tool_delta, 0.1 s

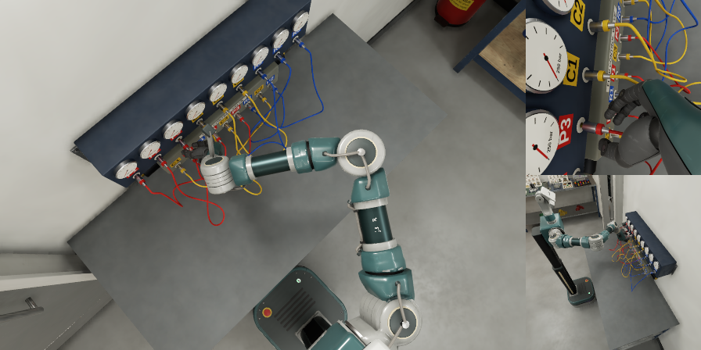R -205 991 301, -81 54 23, 57 65 51, 26, tips 15 26 124, 24 67 125, 6 67 125, -10 41 64, -22 39 59. Base. Camera 1322, 0 97 22, 100 0 0

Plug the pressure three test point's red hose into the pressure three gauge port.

R497500500500533500501t500500500m500500500r500500502l500500500 B500500500
